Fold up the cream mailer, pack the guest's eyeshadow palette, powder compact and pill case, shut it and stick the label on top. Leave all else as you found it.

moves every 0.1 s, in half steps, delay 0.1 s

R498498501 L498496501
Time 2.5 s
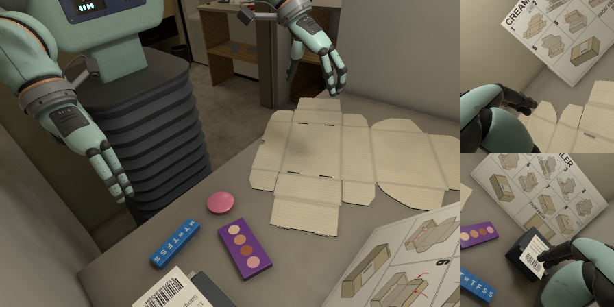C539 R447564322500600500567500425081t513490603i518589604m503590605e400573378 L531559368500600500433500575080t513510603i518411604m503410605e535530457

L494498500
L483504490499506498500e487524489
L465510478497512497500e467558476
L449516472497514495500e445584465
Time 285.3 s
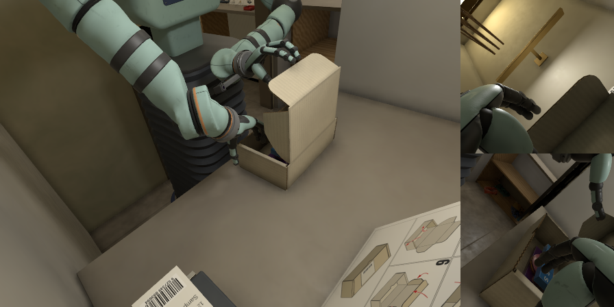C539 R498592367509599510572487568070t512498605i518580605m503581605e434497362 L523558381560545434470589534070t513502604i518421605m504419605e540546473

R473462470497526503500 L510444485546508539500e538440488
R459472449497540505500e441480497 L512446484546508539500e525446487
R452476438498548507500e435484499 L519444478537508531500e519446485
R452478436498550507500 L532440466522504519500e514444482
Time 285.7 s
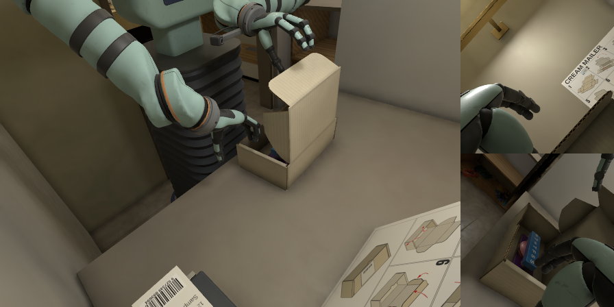C539 R490585356508600505588491546070t512498605i518580605m503581605e421491362 L525547377539578452452562562070t513502604i518419605m504419605e547533470

R464484450497538505500 L542460464509502510500e510454485
R484490479 L541496468e506472492
R498494499498504501500 L532512479
L517508493
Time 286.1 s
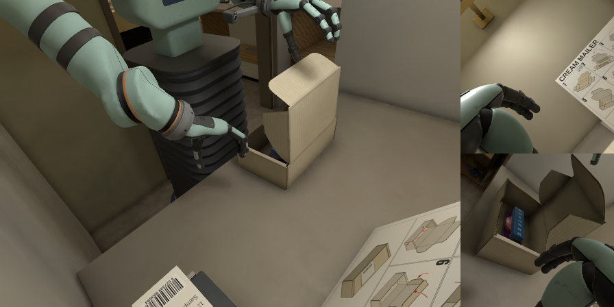C539 R485584349507600503595493530070t512498605i518580605m503581605e416489362 L533544370535582455450557565070t513502604i518419605m504419605e548527468

hold
hold
hold
hold
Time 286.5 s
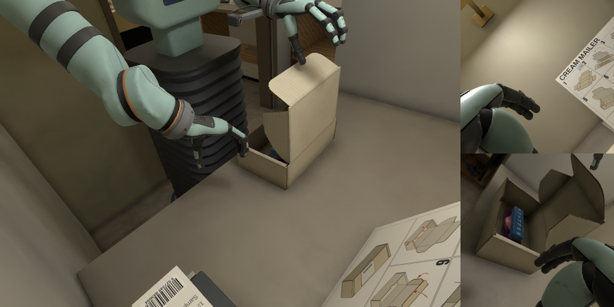C539 R485583349507600502595493530070t512498605i518580605m503581605e416489362 L534545370535582454450557565070t513502604i518419605m504419605e548527468

L495518505
L489538511
L477538521
L467532532e494528508
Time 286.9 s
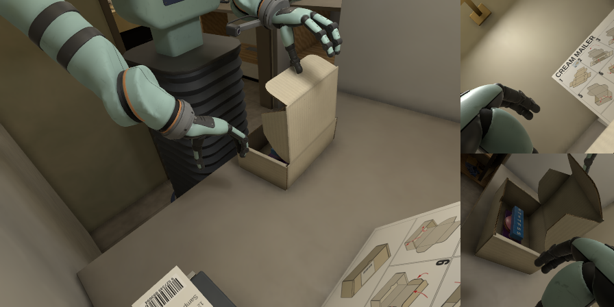C539 R485584349507600502595493530070t512498605i518580605m503581605e416489362 L531551372535582454450557565070t513502604i518419605m504419605e547531469

L466530534
L467530532t500501500
L467534532
L469536531
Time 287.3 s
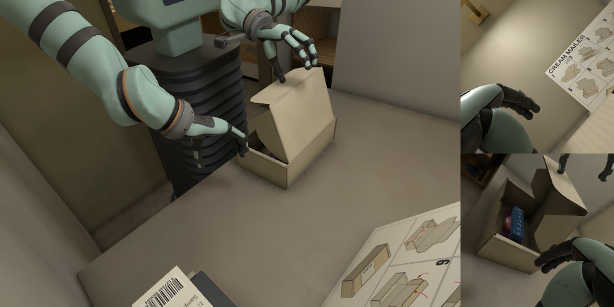C539 R485583350507600502595493530070t512498605i518580605m503581605e416489362 L523559378535582454450557565069t513501605i518419605m504419605e545539471

L472538528e490526511
L474540528t500502500
L476542525
L481542522
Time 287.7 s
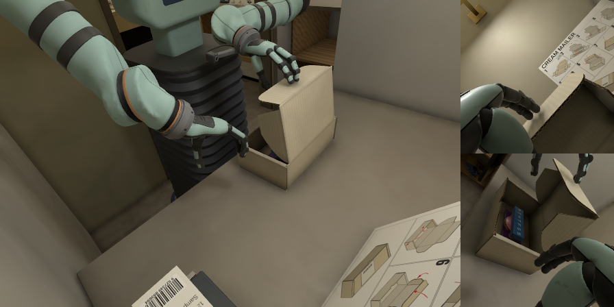C539 R485583350507600502595493530070t512498605i518580605m503581605e416489362 L517568384535582454450558565071t512503605i518419605m503417605e542546474

L489528513m500502501
Lt500499500m500504501
Lm500505501
Lm500506501
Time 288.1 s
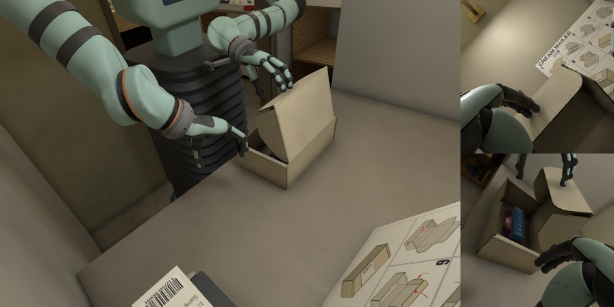C539 R485583350507600502595493530070t512498605i518580605m503581605e416489362 L516571386535581454451558565072t512502605i518419605m503415605e541548475

Lm500507501
Lm500507501
Lm500507501
Lm500507501
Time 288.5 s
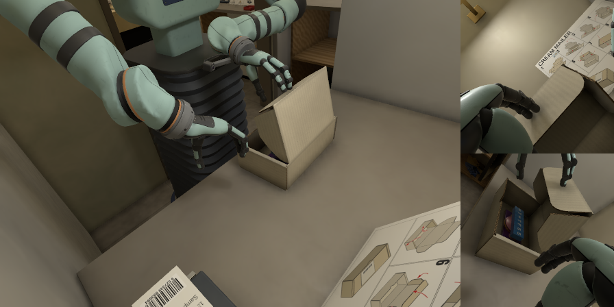C539 R485583350507600502595493530070t512498605i518580605m503581605e416489362 L516571386535581454451558565070t513502605i518419605m503418605e541548475

hold
hold
hold
hold
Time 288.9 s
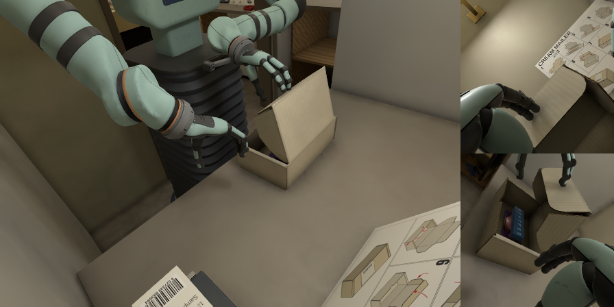C539 R485583350507600502595493530070t512498605i518580605m503581605e416489362 L516571386535581454451558565069t513502605i518419605m504420605e541548475

L503474505513500511500t500498500i500503500m500505500e507486494
L505446509526498520500t500493500i500509500m500508500e506482490
L510438506529496523500t500488500i500512500m500510500e496482485
L514444498531494525500i500505500m500505500e490480478
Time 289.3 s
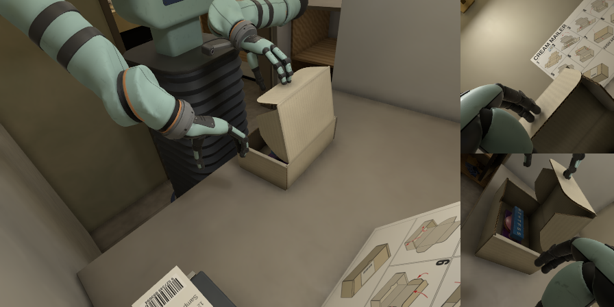C539 R485584349507600502595493530070t512498605i518580605m503581605e416489362 L517563387525591468444541572057t513496605i518427605m504427606e542545473

L524454483534496528500t500496500i500505500m500505500e487468466
L535464468537496529500t500501500i500501500m500501500e487454460
L539472461537496529500t500495500i500506500m500504499
L541482458535496530500t500499500i500502500m500502500
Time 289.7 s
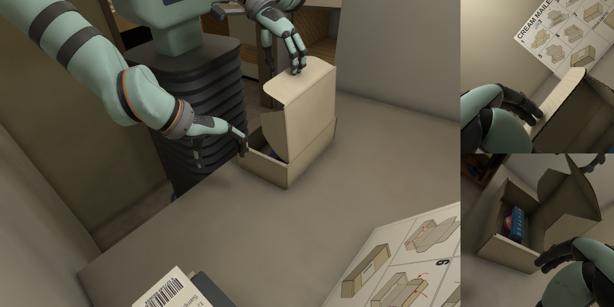C539 R485583349507600502595493530070t512498605i518580605m503581605e416489362 L523556381504600496436506576048t513492605i518431605m504431605e538536465

L541496458530498527500t500495500i500504500m500502500
L535510462525500522500t500501500i500499500m500499500e475434461
L523522477514500513500t500501500e486452477
L509530495503500505500m500499500e498482494
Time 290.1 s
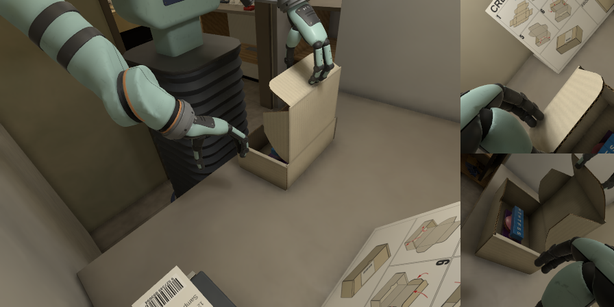C539 R485583350507600502595493530070t512498605i518580605m503581605e416489362 L529557373487598515436481575046t512492605i517435604m504432605e534522457

L500544506500500500500t500497500i501496501e507506504
L495556512499498498500i500500502m500501500e509524510
L490560515497498495500t500484499i500502501m500502500
L486556518494500491500t501473498i500507500m500504500
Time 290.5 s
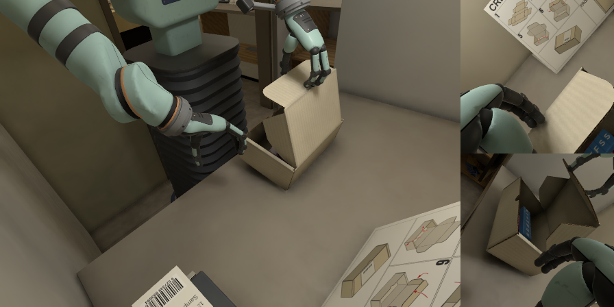C539 R484583350507600502595493530070t512498605i518580605m503581605e416489362 L527563375490599510436486575041t513492605i517443604m504433605e536526460

L481534524488500487500t500498500i501488502m500499501
L477524531483500484500i501482503m500497501
L477518529484500486500i501477503
L486510518i501482500
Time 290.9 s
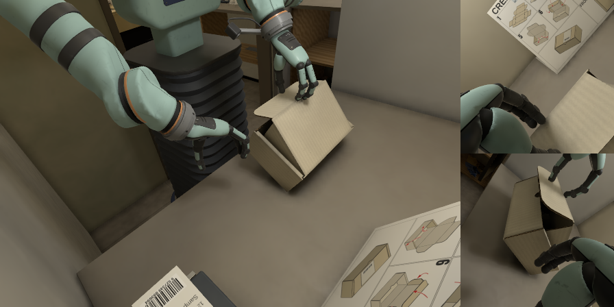C539 R485583350507600502595493530070t512498605i518580605m503581605e416489362 L523569379501600499435501576042t513488605i517435605m504432605e540534465

hold
Li501489500
L502498499500500500500i501491500
L501498502m500505499
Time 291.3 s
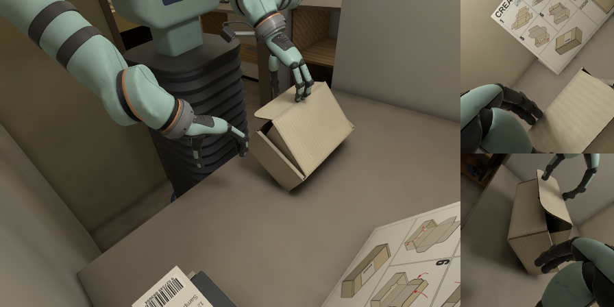C539 R485584349507600502595493530070t512498605i518580605m503581605e416489362 L522569379501600499435502576050t513490605i518424605m504431606e540534465

Li500505500
Lt500499500i499509500m500501500
Li499509500m500499500
hold
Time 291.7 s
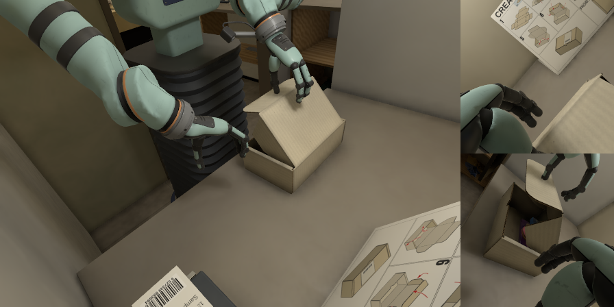C539 R485583350507600502595493530070t512498605i518580605m503581605e416489362 L522569380501600498435502576045t513490605i518430605m504433605e540534465

L494504510495500495500
R501496504 L486510518487500489500
L488508518489498490500
hold
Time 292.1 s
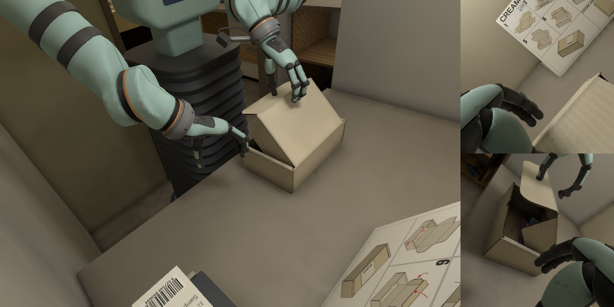C539 R485583350507600502595493530070t512498605i518580605m503581605e416488362 L521571382507599492435510575045t513489605i517432605m504432605e541537467

hold
hold
hold
R533492477496492501500
R566488451490482503500e569524494
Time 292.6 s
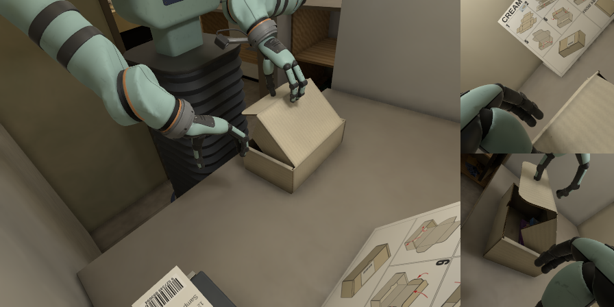C539 R486583349507600502595493531070t512498605i518580605m503581605e420489362 L520571382507599492435510575045t512489605i517432605m504432605e541537467

R577488446489478505500 L501498502498500501500
R576490453491478505500 Lt501500500
R578492473490480503500 L501498504
R576494496492484500500
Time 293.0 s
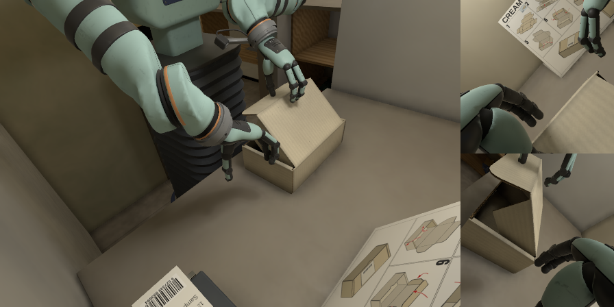C539 R503581337504600497588498547070t512498605i518580605m503581605e438496363 L521571382507599492435511575045t512490605i517432605m504432605e541537468

R576494521494486500500
R576498544496488499500
R576500558497490497500
R575502565497490497500
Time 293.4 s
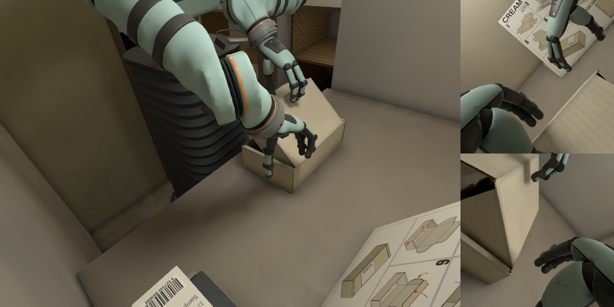C539 R520582343504600494583500556070t512498605i518580605m503581605e451499367 L521571382507599492435511575045t513490605i517432605m504432605e541537468

R573502565498490499500
R573502565498488499500
R569504562498488499500 Lt500499499
R561512558498490499500
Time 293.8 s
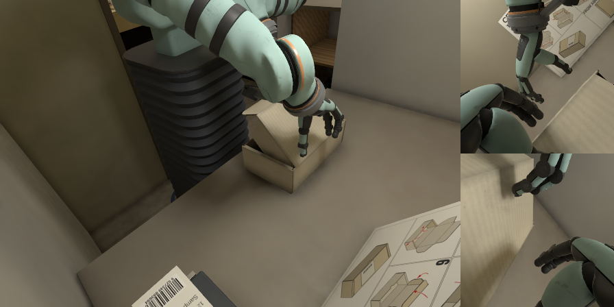C539 R537583356506600493578500563070t512498605i518580605m503581605e464503374 L521571382507599492435511575045t513490605i517432605m504432605e541537468

R542532542
R523552525499498498500 Lt499499500
R506554513
R496546507
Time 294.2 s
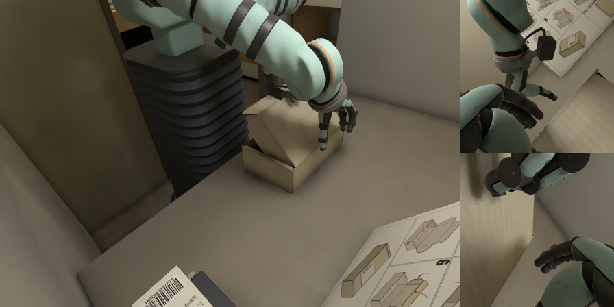C539 R545592364506600493575500566070t512498605i518580605m503581605e470513379 L521571382507599492435511575045t513489604i517432605m504432605e541537467

R490528509
R489510511
Lt500500501
R497498505
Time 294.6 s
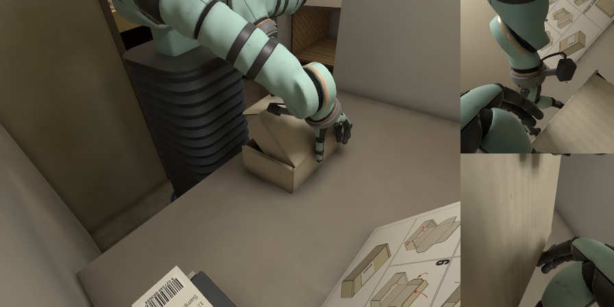C539 R543598365507599492575500566070t512498605i518580605m503581605e469515379 L520571382507599492435511575045t512489604i517432605m504432605e541537468

hold
R499496504
hold
L499498502
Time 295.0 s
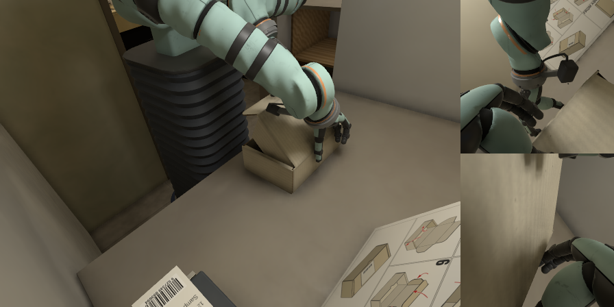C539 R543598365507599492575500566070t512498605i518580605m503581605e469515379 L521571382507599492435511575045t513490605i517432605m504432605e541537468

L499508504502502499500
L500518506502504501500
L500518506498504501500
L500516506493504496500t499499499
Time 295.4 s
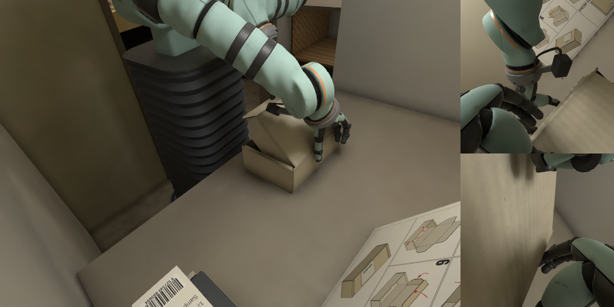C539 R543598365507599492575500566070t512498605i518580605m503581605e469515379 L520574382507599492436510576046t513490605i517432605m504432605e541539468

L500514508487502489500
L500512508481500482500
L498510507478500481500t499498500
Rt501499500 L497512505477500483500
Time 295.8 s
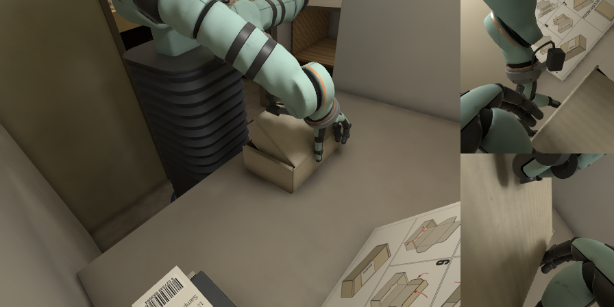C539 R543598365507599492575500566070t512498605i517580605m503581605e469516379 L520577383517596479439527575046t513491604i517432605m504432605e541543471

L501516502481500484500t499497500
L504520501487500489500e501506502
Rt501500499i501500500 L504522501t499496500
L502522501501500502500t499495500
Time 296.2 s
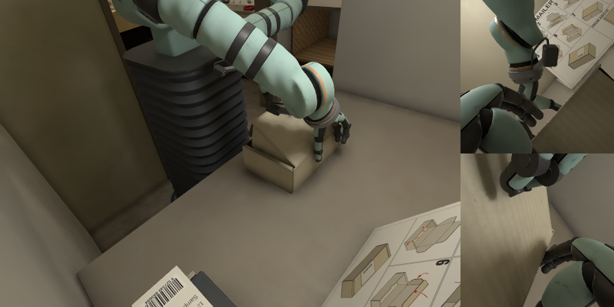C539 R543598365507599492575500566070t512498605i517580605m503581605e469516379 L521582383524592470442539571047t513491604i517432605m504432605e541545473

L497520505
Rt501499500 L494516508
L496508507t499495500
hold
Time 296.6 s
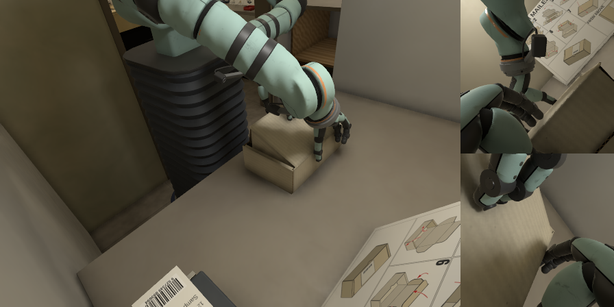C539 R543598365507599492575500566070t512498604i518580605m503581605e469516379 L520585384523593471441537572044t512489604i517432605m504432605e541547473

Ri501501500
L501498502t499498500
L501500504502500499500
L500504508507502504500
L502506514513504511500t500499500
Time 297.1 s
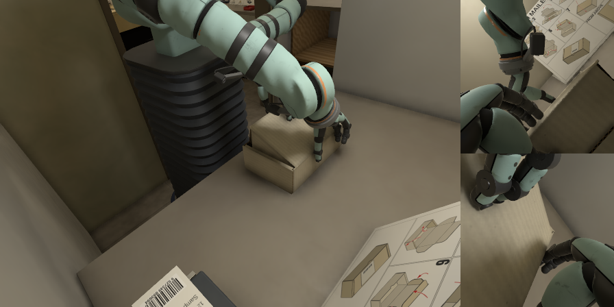C539 R543598365507599492575500566071t513498604i518581605m503581605e469516379 L519586384522594473441535573044t512488604i518431605m504431605e541547474

L496506516519502516500e508490500
L490504515522500519500t501501500m500502500e503490495
Ri499500500 L488502516519500516500t501502500
L485504514513500509500i500502500
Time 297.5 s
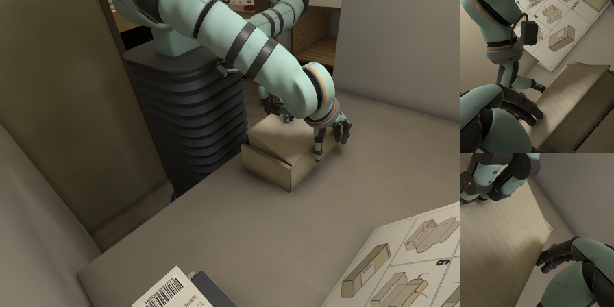C539 R543598365507599492575500566071t513498604i519581605m503581605e469515379 L518588388510599487439517577044t513488604i518431605m504431605e542545474

L487508512510500506500i500501500
Ri500499500 L490512511508500506500t500501500m500503500
L496514509
L498516507503500503500
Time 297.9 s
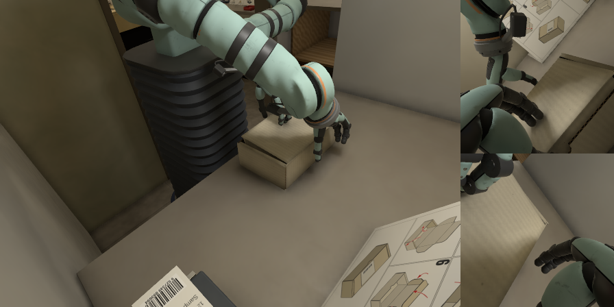C539 R543598365507599492575500566070t513498604i518580605m503581605e469515379 L516590390506599492438510578044t513489604i518432605m504432605e541547474

L499510504m500502501
hold
hold
hold
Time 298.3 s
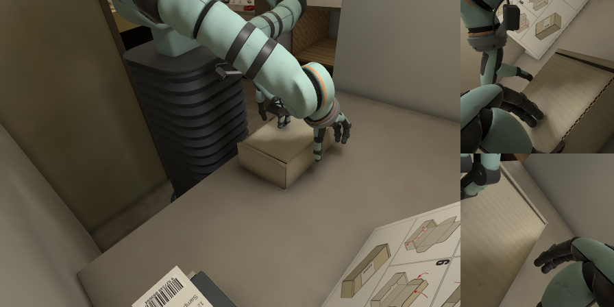C539 R543598365507599492575500566070t513498604i518580605m503581605e469515379 L515592390505600493438509578044t513489604i517432605m504432606e541547474

R499460498t500507500i500495500m500495500 L499474502t500495500i500505500m500506499
R498424494t500512500i500489500m500489500 L501452504500502500500
R492416492t499513500i500488500m500488500e488432487 L512448505502508499500i500505500m500505499e523474500
R483428490501504496500t499512500i500489500m500488500e479442483 L522458506504514501500t500496500i500504500e533470506
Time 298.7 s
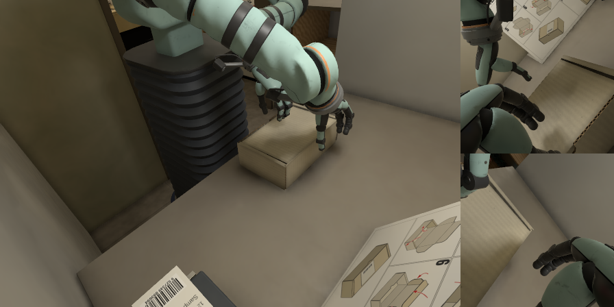C539 R543586364507599492575500566052t513507604i518571605m503572605e467504376 L516585390505600494441508580035t513485604i517437605m504438605e543544474

R469450484507514481500t500511500i500490500m500489500 L538468510507526504500t500494499i500505499m500502500e546468519
R453470478514524467500t500507500i500496500m500498500 L551476513510538506500t500499500i500502500m500501500
R441484472517530462500t500499500m500499500 L557480512512542507500t500496500i500503500m500501500
R436490470516532460500t500502500i500497500m500497500 L555480512512540507500t501489498i500508499m500504499
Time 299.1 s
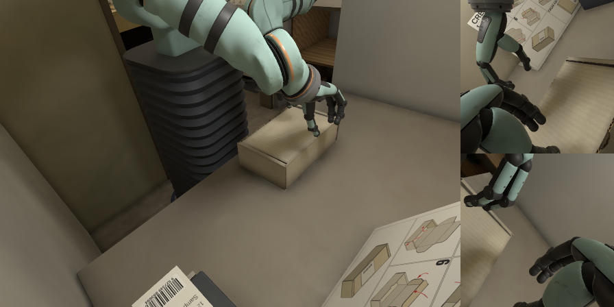C539 R534578359527596497583479552036t513516604i518564605m503565605e447501365 L527579393501600500463500593029t513482604i517440605m504439605e554537480

R433492468516532458500t501508499i500492499m500495499 L534486510507524504500t500501500i500499500m500500501
R433494468514530459500t500501500i500497500m500498500 Lt500503500m500499500
R433494468514530461500t500504499i500496499m500498499 Lt499506501
R433494468516532458500t500498500i500502500m500499500 L501498502m500499500
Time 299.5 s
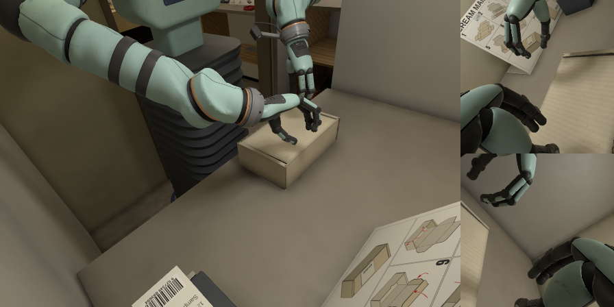C539 R521576352553585498582449528029t513519604i518559605m503562605e417516361 L531578393499600504473496596028t513481604i517440605m504440605e557535482

R434496470516532458500m500499500
R436498470514532459500
R438498469514532459500
R435500466514534459500
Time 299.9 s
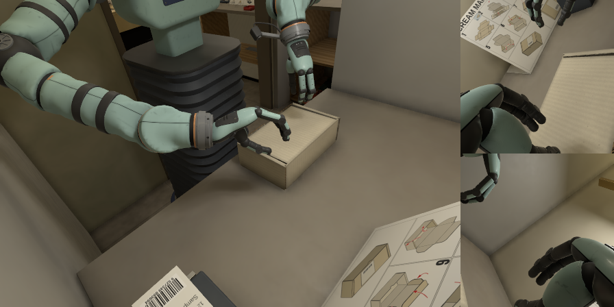C539 R508575344575566491566425503029t513518604i518560605m503561605e397536371 L531578393499600504473496596030t513482604i517439605m504439605e557535482

R428500461510534466500
R422500455504534478500
R419500451503532487500
R415500446500532494500
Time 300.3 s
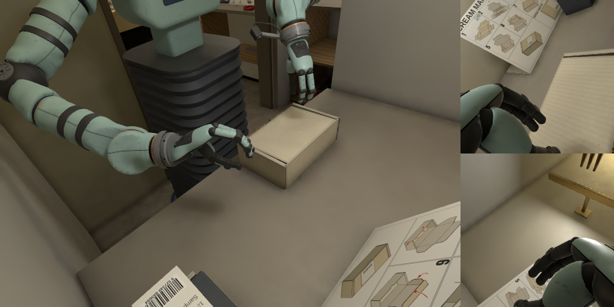C539 R491574334581553475551415485030t513518604i518560605m503561605e385547382 L531578393499600504473496596030t513482604i517439605m504439605e557535482

R415500444499534496500
R417502444498534499500
R417502444498532499500
R415500444499532496500
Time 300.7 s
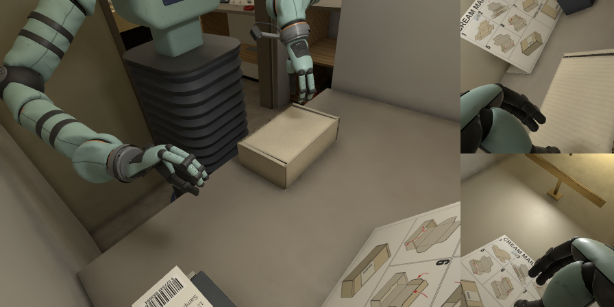C539 R473574321574552456545414474030t513518604i518560605m503561605e377550390 L531578393499600504473496596030t513482604i517439605m504439605e557535482

R414502442499534498500
R421506445499532498500
R439516452499528498500
R459528461498522499500
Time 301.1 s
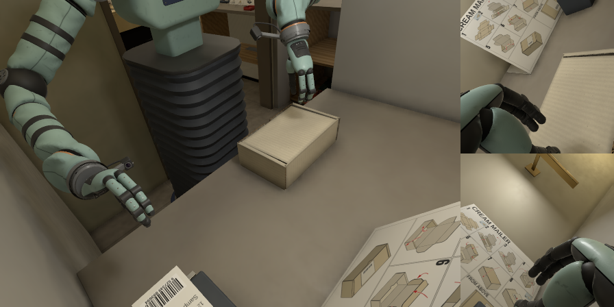C539 R456576308563550441537414466030t513518604i518560605m503561605e375554395 L531578393499600504472496596030t513482604i517439605m504439605e557535482

R482542472
R499550480500506500500
R508554483
R513552486
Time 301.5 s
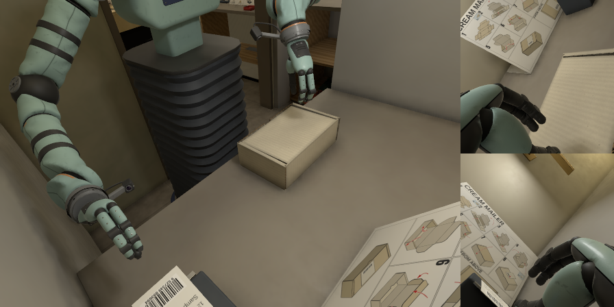C539 R455587302560549437534413464030t513518604i518560605m503561605e383558392 L531578393499600504472496596030t513482604i517439605m504439605e557535482

R509532494
R502508499501500502500
L499496504
hold
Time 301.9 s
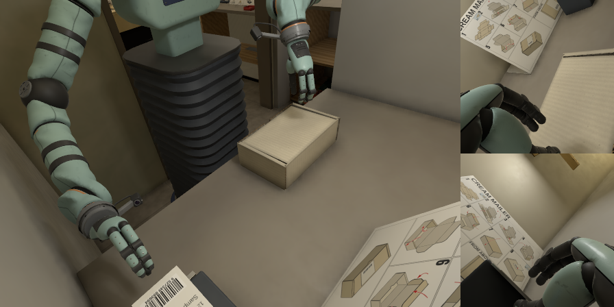C539 R456591300560550438535413464030t513518604i518560605m503561605e386558391 L531578393499600504473496596030t513482604i517439605m504439605e557535482

hold
hold
Re499488490
Re497476480
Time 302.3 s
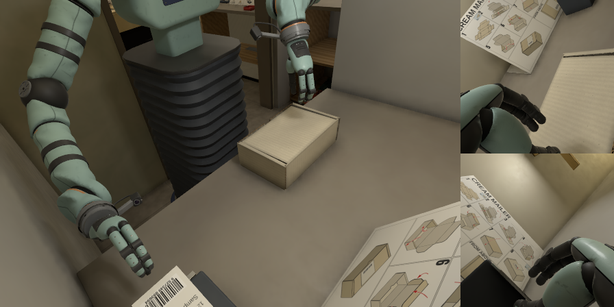C539 R456591300560550438535413464030t513518604i518560605m503561605e386557390 L531578393499600504472496596030t513482604i517439605m504439605e557535482

Re495470474
Re497468472
Re499466471
Re503466472
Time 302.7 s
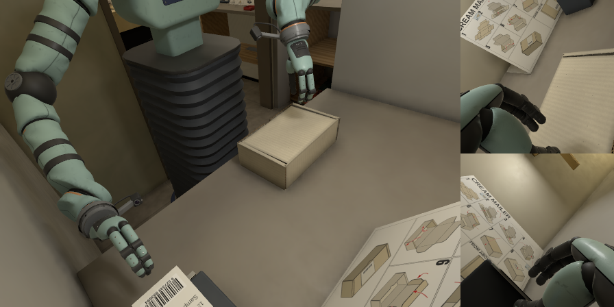C539 R456591300560550437535413464030t513518604i518560605m503561605e385550384 L531578393499600504472496596030t513482604i517439605m504439605e557535482

hold
hold
hold
hold
R509498494
